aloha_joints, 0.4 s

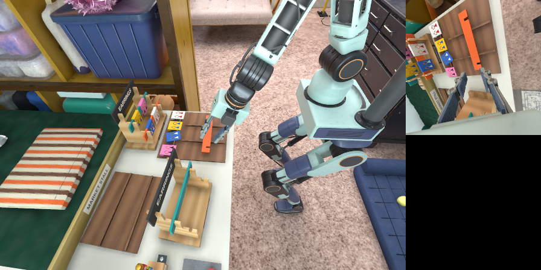R joints -14 17 27 119 -45 36 -15, 461 232 109, 41 -5 -91, -91 2 -41, 39. Torso joints 273. Base. Camera 406 665 642, 12 -63 -77, -99 -10 -7
[-0.238, 0.295, 0.475, 2.085, -0.782, 0.628, -0.255, 0.28, 0.273, 0.000, 0.000, 0.000]

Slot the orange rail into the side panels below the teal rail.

[0.069, 0.435, 0.574, 1.925, -0.429, 0.780, -0.814, 0.28, 0.273, 0.000, 0.000, 0.000]
